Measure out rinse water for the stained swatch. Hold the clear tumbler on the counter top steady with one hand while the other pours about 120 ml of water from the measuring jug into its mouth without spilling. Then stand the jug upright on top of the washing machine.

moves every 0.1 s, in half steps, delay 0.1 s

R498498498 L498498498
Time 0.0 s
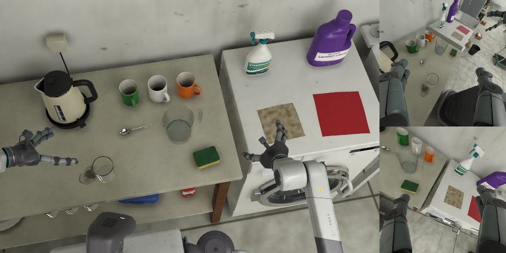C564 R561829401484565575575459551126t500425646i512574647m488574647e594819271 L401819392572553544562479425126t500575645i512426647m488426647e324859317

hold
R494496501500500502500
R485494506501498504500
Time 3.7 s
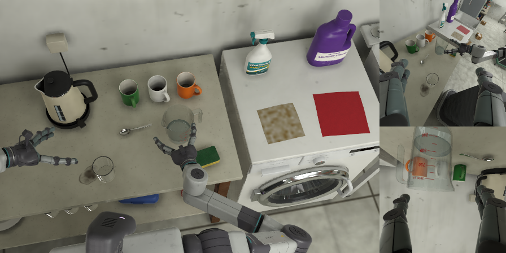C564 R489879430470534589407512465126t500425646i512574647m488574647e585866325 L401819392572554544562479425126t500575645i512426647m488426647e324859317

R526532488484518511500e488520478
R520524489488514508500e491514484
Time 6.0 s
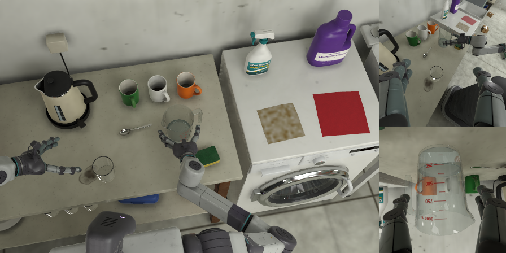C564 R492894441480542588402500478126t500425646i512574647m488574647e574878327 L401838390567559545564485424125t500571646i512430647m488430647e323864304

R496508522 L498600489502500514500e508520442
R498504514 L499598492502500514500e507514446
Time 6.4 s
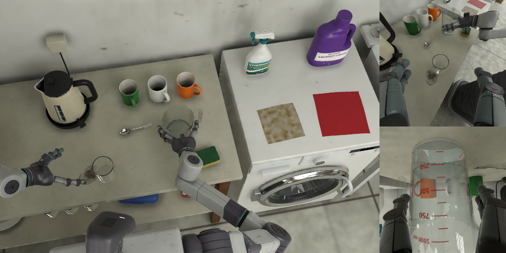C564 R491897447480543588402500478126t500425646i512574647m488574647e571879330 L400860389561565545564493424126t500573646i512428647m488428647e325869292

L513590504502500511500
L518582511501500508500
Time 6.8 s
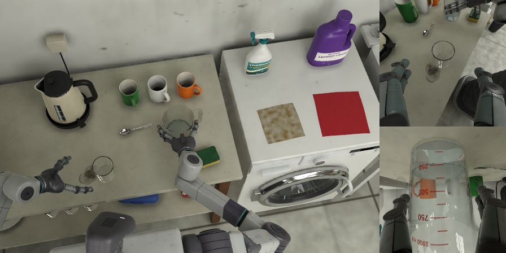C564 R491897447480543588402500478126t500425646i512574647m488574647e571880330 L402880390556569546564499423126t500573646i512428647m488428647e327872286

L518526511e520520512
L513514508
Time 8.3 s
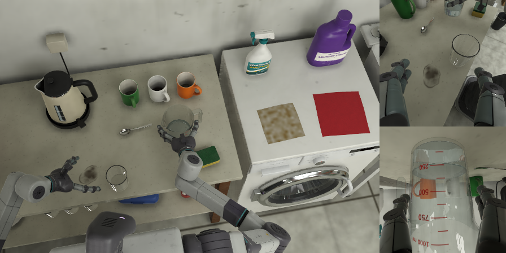C564 R491897447480543588402500478126t500425646i512574647m488574647e571879330 L406888393555570546564500423126t500573646i512428647m488428647e331876288

Rt500512500i500488500m500488500 L543516495500514500500t500488500i500512500m500512500
Rt500511500i500489500m500489500 L562524494500520502500t500490500i500511500m500511500
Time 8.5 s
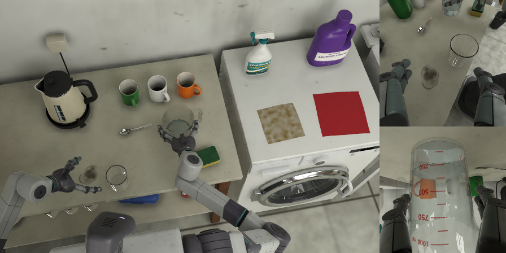C564 R491897447480543588402500478125t500428646i512570647m488570647e571879330 L409889393556570544562500422120t500569646i512432647m488432647e332877290

Rt500502501i500501501m500500501 L569532498500520502500t500492500i500511500m500511500
Rt500514504i500493503m500491503 L569536502500518500500t500495500i500511500m500511500e539530533
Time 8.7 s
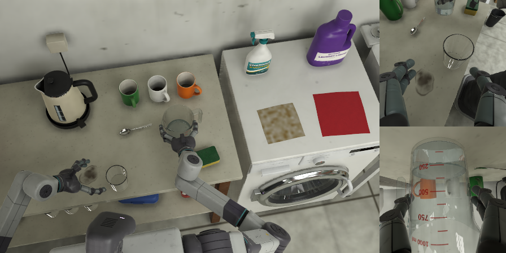C564 R491897447480543588402500478112t500434645i512562647m488564647e571879330 L415891392559570540556500417105t500561646i512440647m488440647e334879293

Rt500529505i500480504m500479505 L564538505500514500500t500495500i500512500m500512500
R500496498t500537503i500472503m500470504 L549536508500508500500t500494500i500511500m500511500
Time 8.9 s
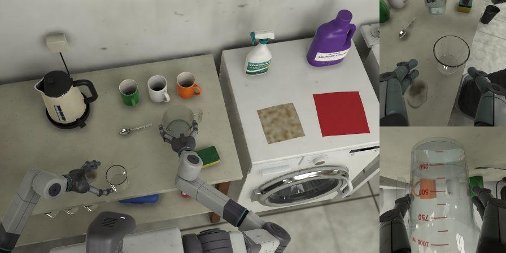C564 R491897447480542588402500478113t500434646i512564648m488566647e571879330 L423896393561570536550500414095t500558646i512446647m488446647e338882296

R498486498t500536502m500471504 L537532510500504500500t500493500i500512500m500512500
R497472493t500539499i500471501m500468502 L527524509t500492499i500505500m500505500
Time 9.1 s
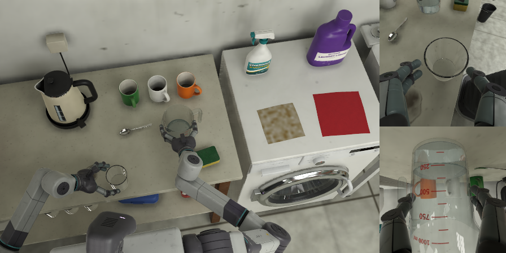C564 R491897447480542588402501478109t500437648i512562649m488564648e571880330 L429900394562570534547500412085t500555646i512453647m488453647e341884299

R494448485 L517514507t500492499i500505500m500505500
R493430472502500498500 L510508502t500491500i500503500m500503500
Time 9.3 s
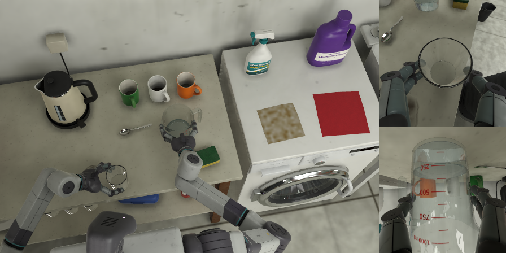C564 R491895447480543588402500478108t500437648i512561649m488563648e572879331 L432903395563571533547500412075t500551646i512458647m488458647e344886300

R483428444503500492500 L502502498t500502500i500501500m500501500
R473442418506500487500 Lt500489500i500511499m500511499
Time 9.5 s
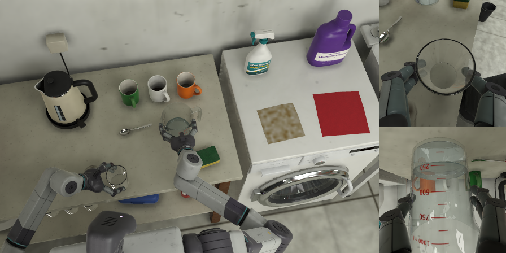C564 R490888444480542588402501478107t500437647i512561649m488562647e573878332 L433904396563570533547500412071t500547645i512459647m488459647e345886301

R468468403509500481500m500471502 Lt500475496i500522496m500522496
R462490400510500477500 Lt500464492i500529494m500529494
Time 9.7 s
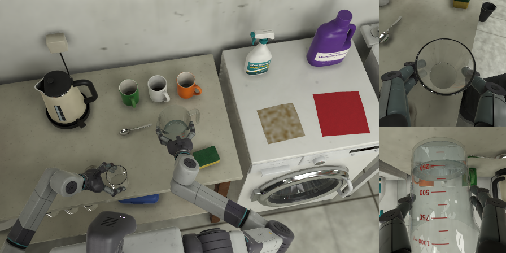C564 R487882436482541589403506478108t500437647i512561649m488562647e574877331 L433904396563570533547500412071t500547646i512459647m488459647e345886301

R455504405513502474500 Li500527494m500527494
R449506416515502470500 Lt500464491i500529493m500529493
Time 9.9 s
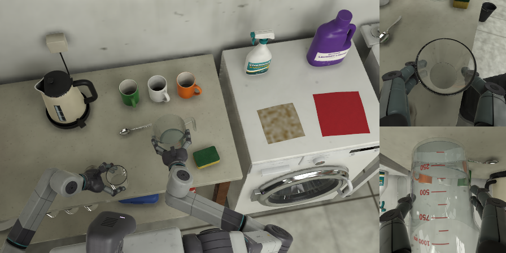C564 R484881426486540591404515478107t500437647i512561649m488562647e572879328 L433904396563570533547500412067t500545645i512461646m488461646e345886301

R446508434516500466500 Lt500467493i500527494m500527494
R446506458516500466500 Lt500470494i500526495m500526495
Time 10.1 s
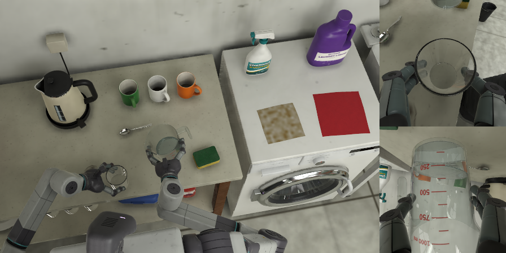C564 R479882417490536593405526480107t500437647i512562648m488562647e568883326 L433904395563571533547500412067t500545645i512461646m488461646e345886301

R450504471516500466500 Lt500472495i500524496m500524496
R453500476516498466500 Lt500473495i500523496m500523496
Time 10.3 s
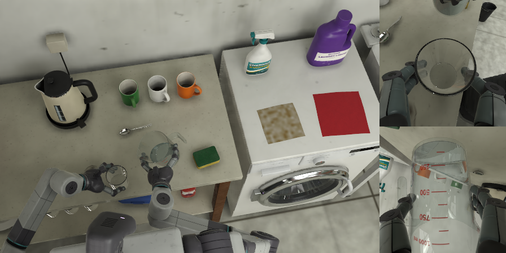C564 R473883412495532595410539482107t500437647i512562648m488562647e562887326 L433904395563570533547500412067t500545645i512461646m488461646e345886301

R457498478516498466500 Lt500474496m500522496
R463496479515500470500 Li500522496
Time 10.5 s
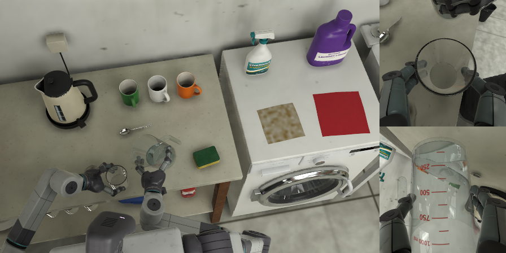C564 R468883410498527596416551484107t500437647i512562648m488562647e556890328 L433904395563570533547500412067t500545645i512461646m488461646e345886301

R469494482512500476500
R476494486509498481500
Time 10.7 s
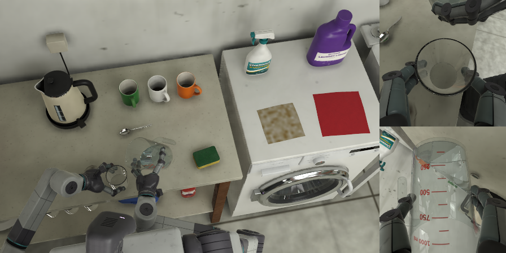C564 R464883408501521598422561488107t500438647i512562648m488563647e552892329 L433904395563570533547500412067t500545645i512461646m488461646e345886301

R485494491507500485500
R491496494506500491500
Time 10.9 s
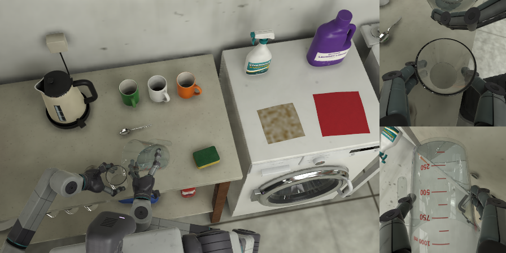C564 R461883407502518598427567490107t500438647i512562648m488563647e549893330 L433904395563570533547500412067t500545645i512461646m488461646e345886301

hold
hold
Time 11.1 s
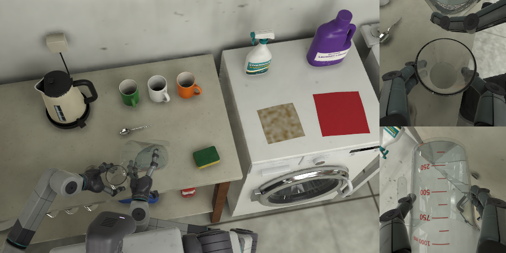C564 R460882406503516599430570491107t500438647i512562648m488563647e548893331 L433904395563570533547500412067t500545645i512461646m488461646e345886301

hold
hold
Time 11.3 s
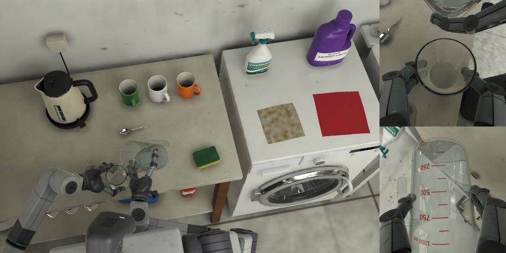C564 R460882406503516599430570491107t500438647i512562648m488563647e548893331 L433904395563570533547500412067t500545645i512461646m488461646e345886301

R495496493505500493500
R492494488513500484500
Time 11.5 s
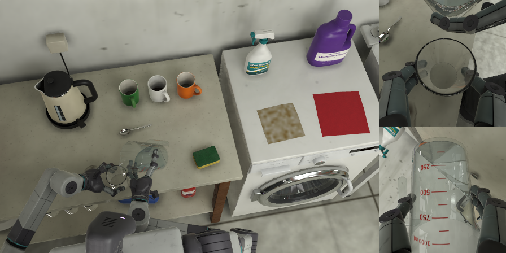C564 R460882406503516599430570491107t500438647i512562648m488563647e548893331 L433904395563570533547500412067t500545645i512461646m488461646e345886301

R490490488516500476500
R489486492515500472500t500537500i500470501m500469503
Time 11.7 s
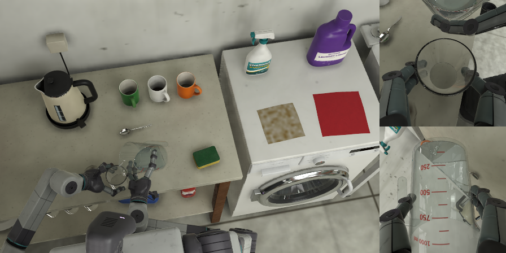C564 R459882405504511599434575494107t500438647i512562648m488563647e547893331 L433904395563570533547500412067t500545645i512461646m488461646e345886301

R491480494513500472500e492496523
R493478495513500474500
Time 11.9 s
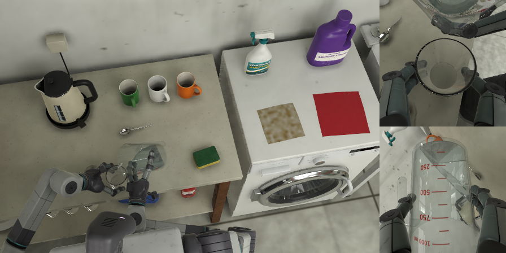C564 R458881405505505600442581498107t500438647i512562648m488563647e546893333 L433904395563570533547500412067t500545645i512461646m488461646e345886301

R497480495512500480500
R497486495506500487500
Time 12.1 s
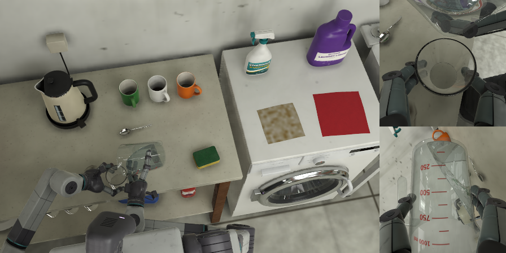C564 R457879404505500600450587502107t500438647i512562648m488563647e546892335 L433904395563570533547500412067t500545645i512461646m488461646e345886301

R498486498504500490500
R498490498503500492500
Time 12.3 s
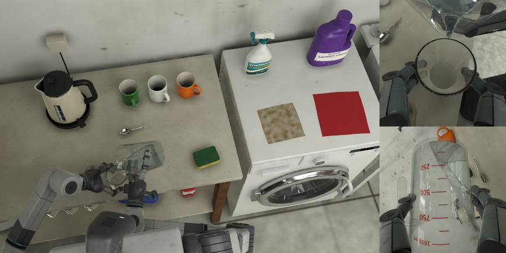C564 R457878404505498600455589504107t500438647i512562648m488563647e546892336 L433904395563570533547500412067t500545645i512461646m488461646e345886301

R500492498503498494500
R500494498503498496500
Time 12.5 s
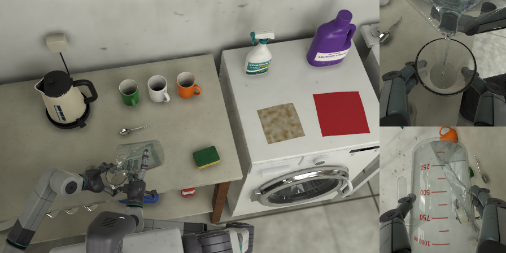C564 R456877404505497600457590505107t500438647i512562648m488563647e546892336 L433904395563570533547500412067t500545645i512461646m488461646e345886301

R500494498503500496500
R499494496
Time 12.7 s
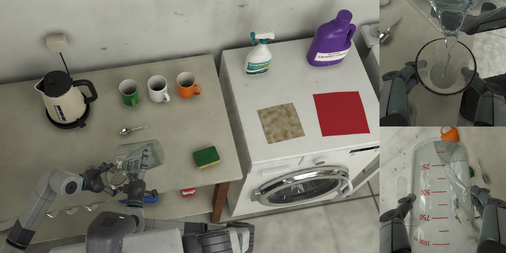C564 R456876404504496600459591506107t500438647i512562648m488563647e546892337 L433904395563570533547500412067t500545645i512461646m488461646e345886301

R499494496502500498500
R500494498503500496500
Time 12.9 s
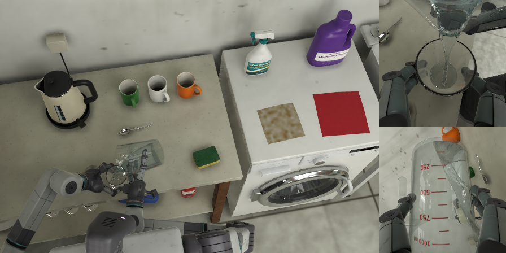C564 R456876404505495600460591506107t500438647i512562648m488563647e546892337 L433904395563570533547500412067t500545645i512461646m488461646e345886301

R500494498
R500494498501500496500
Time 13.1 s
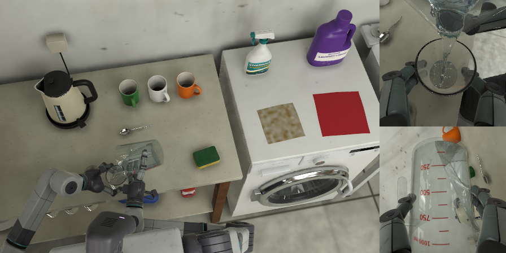C564 R456876404504494600461592507107t500438647i512562648m488563647e546892337 L433904395563570533547500412067t500545645i512461646m488461646e345886301

R498494498503500496500
R500494498503500496500
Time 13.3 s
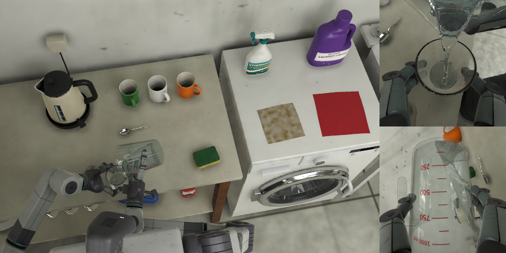C564 R456876404504494600462592507107t500438647i512562648m488563647e546892337 L433904395563570533547500412067t500545645i512461646m488461646e345886301

R500494498
R500494498503500496500
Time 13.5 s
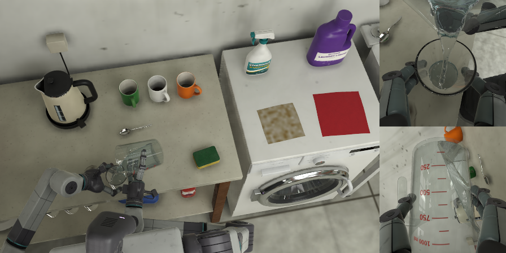C564 R456875404504493600463593508107t500438647i512562648m488563647e546892337 L433904395563570533547500412067t500545645i512461646m488461646e345886301

R498494498503500496500
R500494498
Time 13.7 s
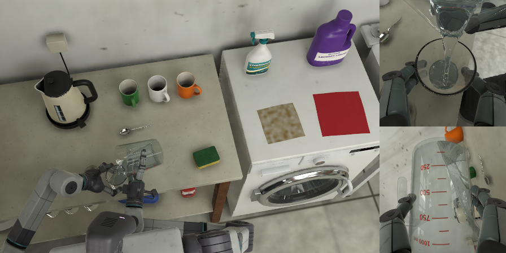C564 R456875404504492600464593509107t500438647i512562648m488563647e546892337 L433904395563570533547500412067t500545645i512461646m488461646e345886301

R500494498500500498500
hold
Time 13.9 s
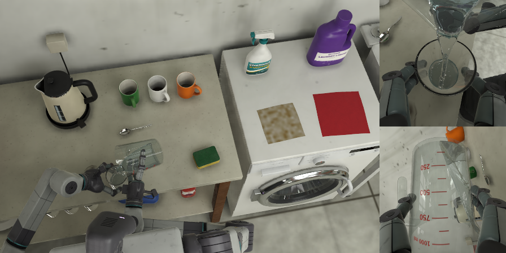C564 R455875404504492600465593509107t500438647i512562648m488563647e545892338 L433904395563570533547500412067t500545645i512461646m488461646e345886301

hold
hold
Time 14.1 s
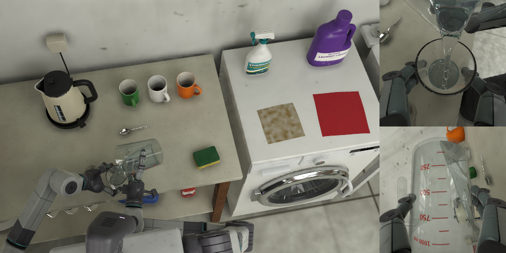C564 R455875404504492600465593509107t500438647i512562648m488563647e545892338 L433904395563570533547500412067t500545645i512461646m488461646e345886301

hold
hold
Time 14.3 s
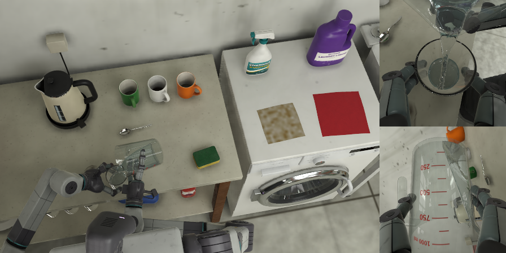C564 R455875404504492600465593509107t500438647i512562648m488563647e545892338 L433904395563570533547500412067t500545645i512461646m488461646e345886301

hold
hold
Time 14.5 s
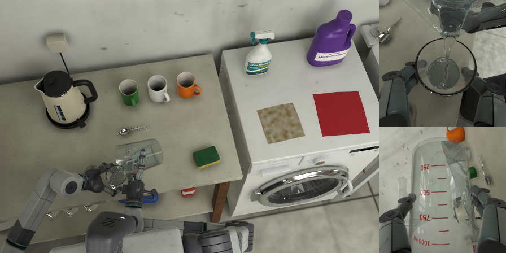C564 R455875404504492600465593509107t500438647i512562648m488563647e545892338 L433904395563570533547500412067t500545645i512461646m488461646e345886301

hold
hold
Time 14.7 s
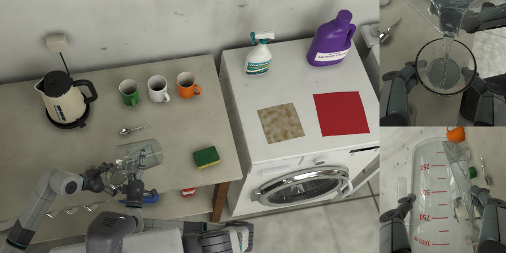C564 R455875404504492600465593509107t500438647i512562648m488563647e545892338 L433904395563570533547500412067t500545645i512461646m488461646e345886301

hold
R500496498502500498500
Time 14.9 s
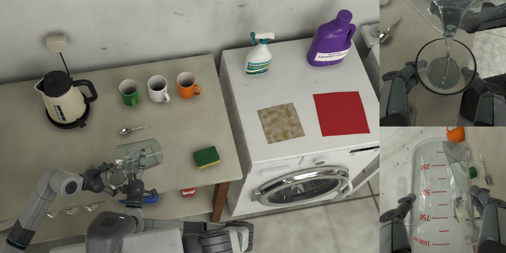C564 R455875404504492600465593509107t500438647i512562648m488563647e545892338 L433904395563570533547500412067t500545645i512461646m488461646e345886301

R501494496503500496500
hold
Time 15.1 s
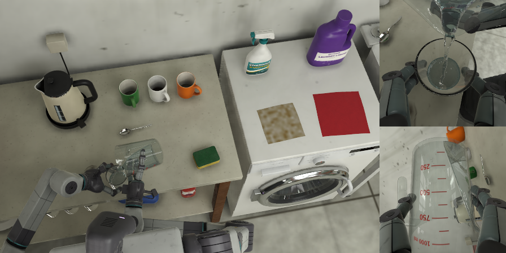C564 R455875404504492600466593509107t500438647i512562648m488563647e545892338 L433904395563570533547500412067t500545645i512461646m488461646e345886301

R498494498503500496500
R498494498503500496500
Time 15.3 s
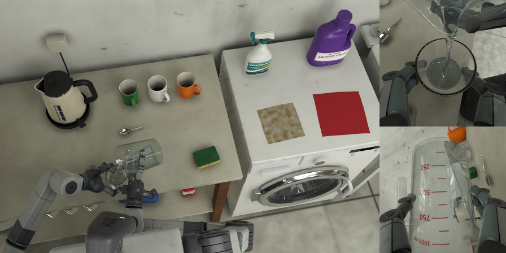C564 R455874403504491600467594510107t500438647i512562648m488563647e545892338 L433904395563570533547500412067t500545645i512461646m488461646e345886301

Rt500536500i500469501m500468503
R504500499497500506500
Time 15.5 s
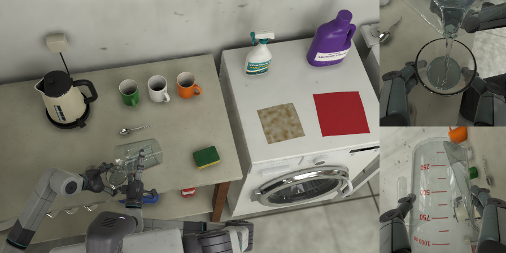C564 R455874403504490599468594511107t500438647i512562648m488563647e545892338 L433904395563570533547500412067t500545645i512461646m488461646e345886301

R508506501494500513500
R510514502490500523500
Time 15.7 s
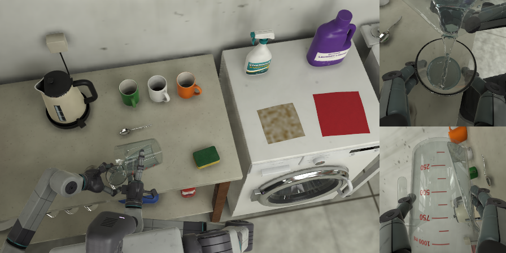C564 R455874403504491600467594510107t500437647i512562648m488562647e545892338 L433904395563570533547500412067t500545645i512461646m488461646e345886301

R510518502487500528500
R508520501487500530500
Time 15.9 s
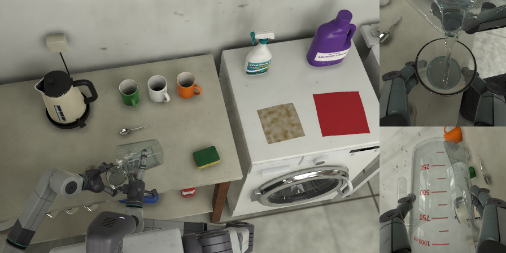C564 R456876404505495600459591506107t500437647i512562648m488562647e546892336 L433904395563570533547500412067t500545645i512461646m488461646e345886301

R508520501487500530500
R510516502485500530500e508500491
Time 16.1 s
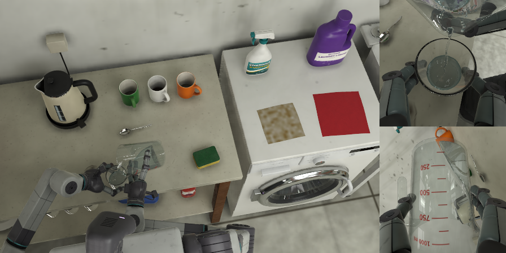C564 R457878404505499600452588503107t500437647i512562648m488562647e546893334 L433904395563570533547500412067t500545645i512461646m488461646e345886301

R513510504485500528500
R513504504490500523500
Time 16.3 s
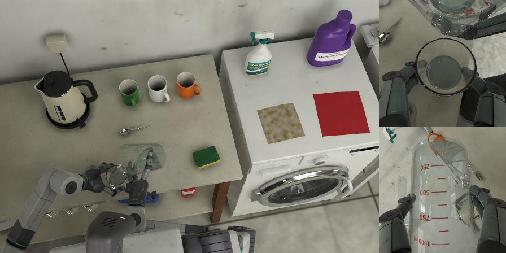C564 R458881405504507600440580497107t500437647i512562648m488562647e547893333 L433904395563570533547500412067t500545645i512461646m488461646e345886301

R512502502493500515500
R508498501497500508500
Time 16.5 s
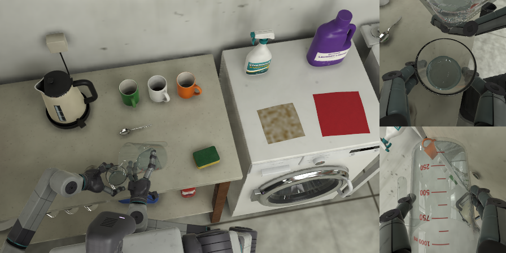C564 R459882405503511599433574494107t500437647i512561648m488562647e548893332 L433904395563570533547500412067t500545645i512461646m488461646e345886301

hold
hold
